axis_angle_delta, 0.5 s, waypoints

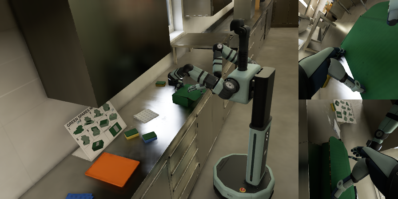R 426 57 989, 59 1 -81, 55 73 42, 81, tips 10 -31 88, 18 103 96, 3 103 97, -11 104 94. L 586 56 985, 7 0 -100, -7 100 -1, 81, tips 12 22 97, 18 -101 97, 3 -101 98, -11 -101 96. Base. Camera -569 1589 1975, 62 -62 -48, -75 -65 -14

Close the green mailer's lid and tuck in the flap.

right position: 0.5 0.0 -1.8; rotation: 0.12 -0.99 0.01 5.4; thumb: 0.2 -0.1 0.0; index: 0.0 0.0 -0.1; middle: 0.0 0.0 0.0; ring: 0.0 0.0 0.0
left position: 2.6 0.1 0.4; rotation: 0.91 0.41 -0.12 0.4; thumb: 0.0 -0.7 0.3; index: 0.0 0.0 -0.1; middle: 0.0 0.3 0.1; ring: 0.0 0.0 0.0
base: 0.0 0.0 0.0
